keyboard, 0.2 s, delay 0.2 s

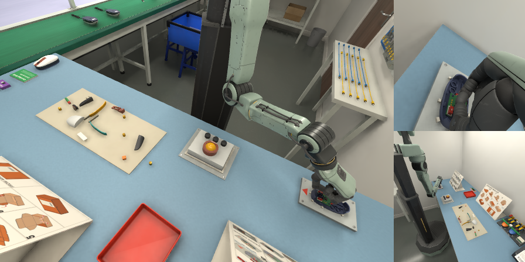R 510 578 246, 11 99 -6, 82 -12 -57, 0, tips 22 48 128, 25 62 131, 8 54 78, -14 51 69. Base. Camera 621, 9 76 64, 99 -11 0

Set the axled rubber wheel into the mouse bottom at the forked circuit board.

> a16 r19 e1 thumb 0 -4 1 index -1 6 1 middle 0 -2 4 ring 0 -1 4
